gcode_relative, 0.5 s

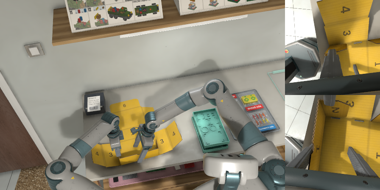R 606 111 21, 2 38 -93, 98 -18 -6, 91. L 606 214 89, -9 2 -100, 98 -20 -9, 0. Base. Camera -237 334 1473, 63 -21 -75, -40 -91 -7

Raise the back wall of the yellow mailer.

T1 G91 G1 X1.8 Y0.0 Z-0.8 A0.0 B0.0 C0.0 S90.8
T2 G91 G1 X62.4 Y-12.4 Z32.4 A0.2 B1.7 C0.1 S85.3
M100 (base) -0.4 -0.1 0.0
